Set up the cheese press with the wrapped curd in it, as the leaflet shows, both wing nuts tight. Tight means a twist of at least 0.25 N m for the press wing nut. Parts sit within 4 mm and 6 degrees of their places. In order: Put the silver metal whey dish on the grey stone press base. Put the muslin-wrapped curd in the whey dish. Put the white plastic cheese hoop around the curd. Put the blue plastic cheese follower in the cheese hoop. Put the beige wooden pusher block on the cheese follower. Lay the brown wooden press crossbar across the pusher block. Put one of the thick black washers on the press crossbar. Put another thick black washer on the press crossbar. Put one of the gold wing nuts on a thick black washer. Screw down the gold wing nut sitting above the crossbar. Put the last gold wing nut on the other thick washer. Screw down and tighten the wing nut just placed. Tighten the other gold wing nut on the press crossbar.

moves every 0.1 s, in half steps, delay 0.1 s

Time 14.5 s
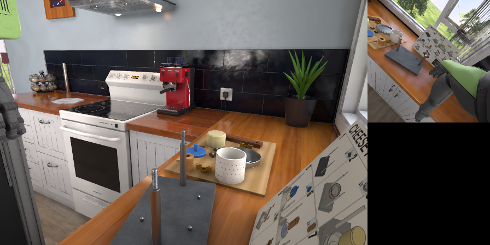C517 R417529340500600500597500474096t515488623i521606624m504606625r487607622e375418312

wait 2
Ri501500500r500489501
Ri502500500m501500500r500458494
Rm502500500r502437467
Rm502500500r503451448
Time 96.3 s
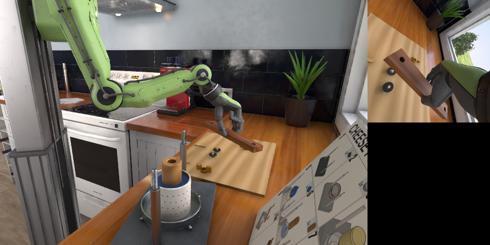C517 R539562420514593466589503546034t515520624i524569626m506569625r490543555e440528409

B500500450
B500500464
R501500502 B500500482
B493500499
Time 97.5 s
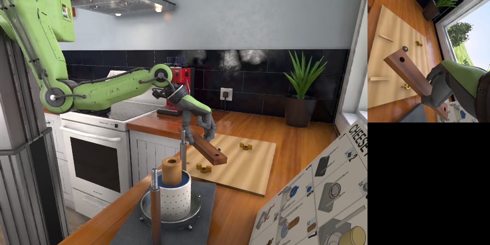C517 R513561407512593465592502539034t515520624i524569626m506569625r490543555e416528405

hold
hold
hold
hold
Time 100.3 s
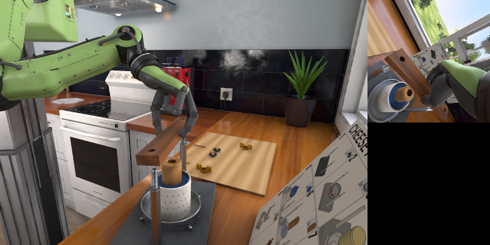C517 R494537359499590457597491478034t516520624i523569625m507569625r490543555e403514361

R501508502501498502500
R501508502499498504500
R501504502
hold
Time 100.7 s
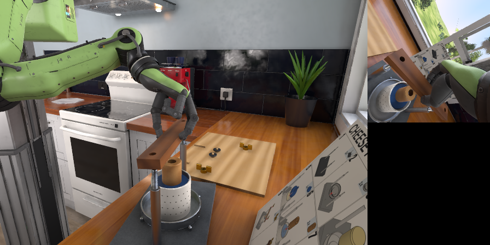C517 R494539359498590457597492479034t516520624i523569625m507569625r490543555e403514362

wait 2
Rt502532490
R499500503501500497500
R499500503503500495500
hold
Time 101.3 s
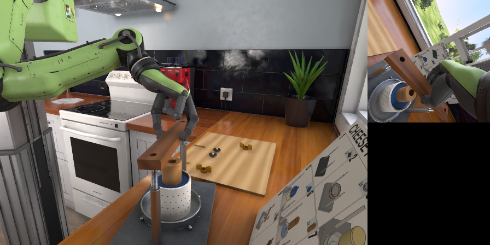C517 R494539359499591458597491479034t516520624i523569625m507569625r490543555e402514361

R498498501500498500500
R500498500498498501500
hold
hold
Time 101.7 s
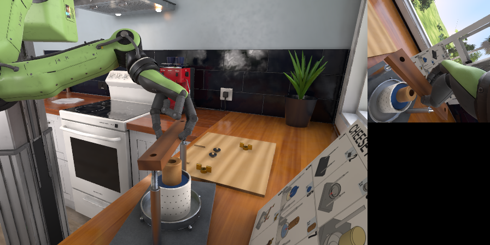C517 R494539359500591458597490480034t516520624i523569625m507569625r490543555e402514361

hold
R498500501
R498502501
hold
R501504502501500502500
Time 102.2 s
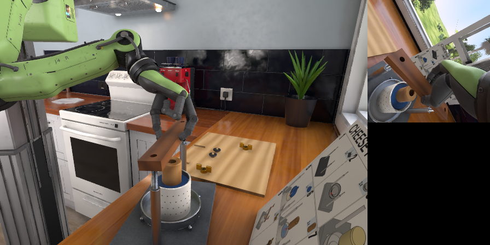C517 R494540359500591458597490480034t516520624i523569625m507569625r490543555e402514361

hold
R498502501502500499500
R498504501
R500506500501500502500
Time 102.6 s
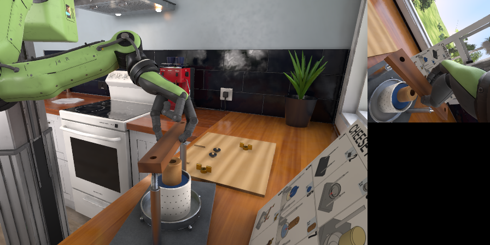C517 R494541359500591458597490479034t516520624i523569625m507569625r490543555e401514361

R503508501499500504500
R503508501499500504500
hold
Rt501532490i499483495
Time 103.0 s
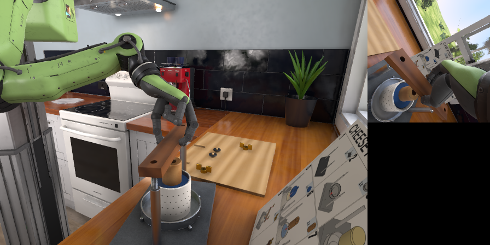C517 R494542359497591458598493479034t516520624i523569625m507569625r490543555e402515362

hold
hold
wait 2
R499498503
hold
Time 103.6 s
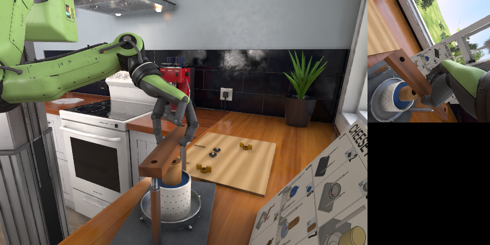C517 R494542359498591458598493479034t515520624i524569626m507569625r490543555e402515362

hold
R499500503
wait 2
R499504503502500499500
R499508503
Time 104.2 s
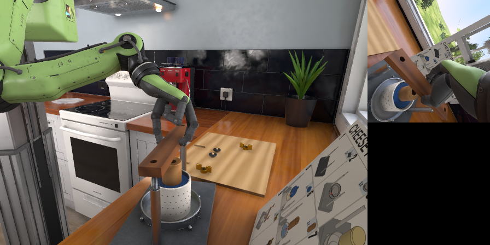C517 R494542359498591458597493479034t515520624i524569626m507569625r490543555e402515362

R501514502
R503520501501498504500
R501524502500498506500
R501524502502500506500
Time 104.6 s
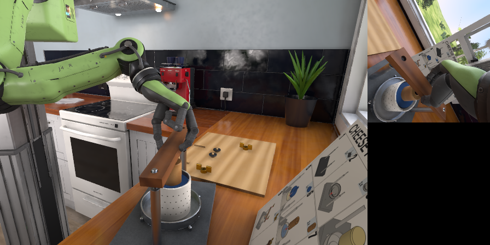C517 R494547359496591459598495479034t516520624i524569626m507569625r490543555e402516364

R501520502502500506500
R500514500
R500508500
hold
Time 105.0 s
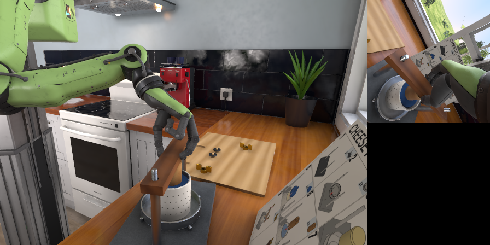C517 R494550359493592460598498479034t515520624i524569626m507569625r490543555e403517366

hold
hold
R499500503500500500500t500517497i499491498m499492498
Rt500501500i500499500m500499500
Rt500499500i500501500m500501500
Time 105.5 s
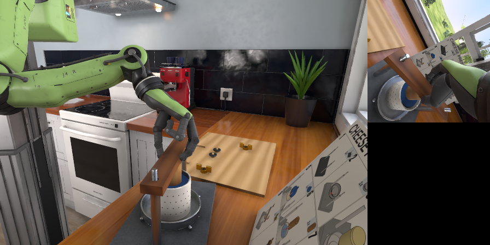C517 R494550359493592460598498479036t515519625i524570626m507569625r490543555e403517366

Rt500498500i500503500m500503500
Rt500497500i500504500m500504500
Rt500494500i500509500m500508500r500499503
Rt500493500i500510500m500510500r500498506
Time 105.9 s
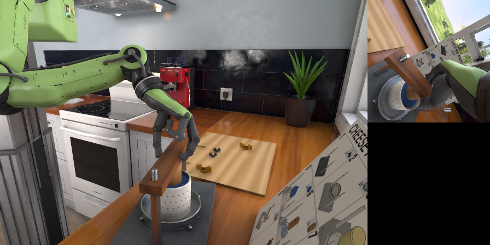C517 R494550359493592460598498479045t515515625i524575626m507575625r490543556e403517366

R500500500t500496500r500497506
Rr500499506
Rm499501500r500500504
R500492500500502500500r500500503
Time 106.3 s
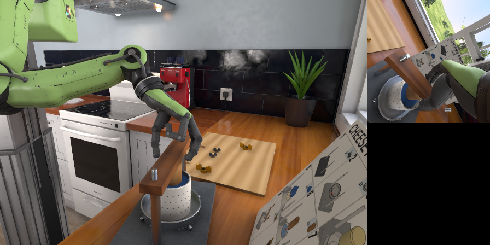C517 R494550359493592460598498479057t515511625i524582626m507582625r490540564e403517366

R500480500500506500500r500500502
R500470500500508500500
R500464500500508500500
R502470499500506500500
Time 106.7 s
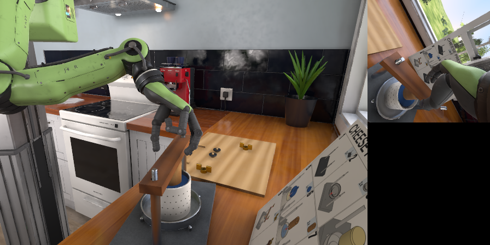C517 R494544359491592461597498474057t515511625i524582626m506582625r490540566e405516365

R500486500
hold
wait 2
Ri500501500m500499500
Rt500495501i498507501m499488495
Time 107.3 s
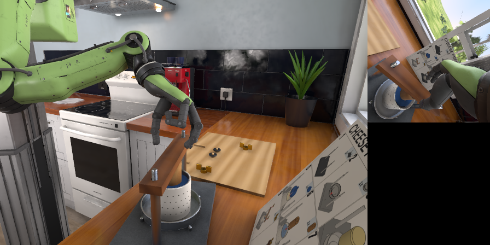C517 R494543359491592461596498473057t515511625i524583626m506582625r490540566e406516365

Rt500487500i495515500m499470480
Rt500481499i494519498m500466462
Rt500483498i493515497m501477461
hold
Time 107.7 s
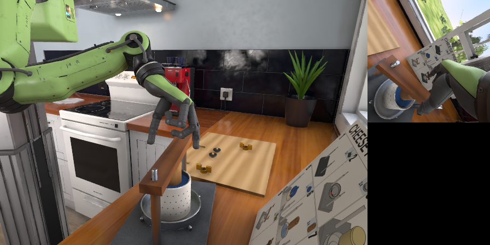C517 R494543359491592461596498473068t515491624i517603625m505545588r490540566e406516365

Rm501498490
Rm500500494
hold
R506496511504502499500t500508501i500492502
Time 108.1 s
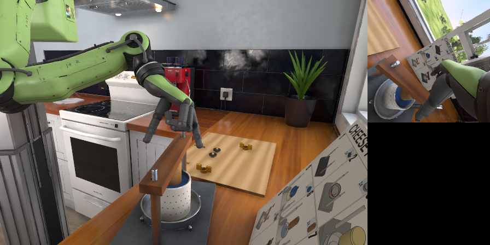C517 R494543359491592461596498473072t515488623i515606624m506544575r490540566e406516365

R517492530509504497500t500511501i500488502
R528488552516504497500t500514500i500488501
R536488568521506499500t500511495i500489494
R543490583525506498500t500512489i500489489
